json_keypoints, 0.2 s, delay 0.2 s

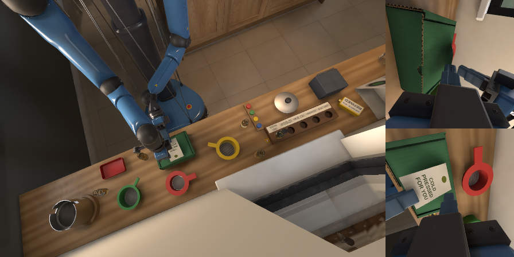R 573 -70 936, 24 0 -97, 97 1 24, 0. L 501 -44 921, 91 1 -40, 40 0 91, 0. Base. Camera 747 75 1741, -30 2 -95, 37 92 -10
{"right": {"points": [544.1, -69.7, 1053.0, 563.2, -70.0, 934.1, 582.6, -69.9, 938.8]}, "left": {"points": [390.7, -45.5, 969.3, 504.6, -43.8, 930.1, 496.4, -43.9, 911.6]}, "base": [0.0, 0.0, 0.000]}

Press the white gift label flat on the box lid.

{"right": {"points": [554.1, -42.7, 1030.5, 565.7, -42.9, 910.6, 585.3, -42.7, 914.2]}, "left": {"points": [385.6, -45.5, 949.2, 498.6, -43.8, 907.7, 490.2, -43.9, 889.6]}, "base": [-0.2, 0.2, 0.000]}
